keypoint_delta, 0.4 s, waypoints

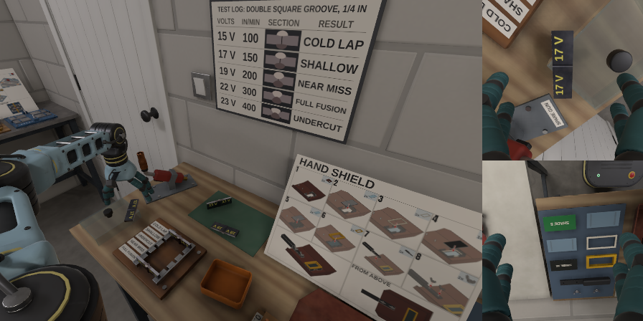R 440 293 -166, 0 100 0, -77 0 64, 112, tips 19 -66 131, 19 66 131, -19 66 131, -19 -66 131. L -361 504 563, 0 100 0, -99 0 -13, 110, tips 19 63 131, 19 -63 131, -19 -63 131, -19 63 131. Base. Head 40 33. Camera 1409, 0 55 84, 100 0 0

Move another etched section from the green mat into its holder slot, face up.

R500500500500500500500500500 L513501494521500555478500442t500493501i500508501m500509502r500492501
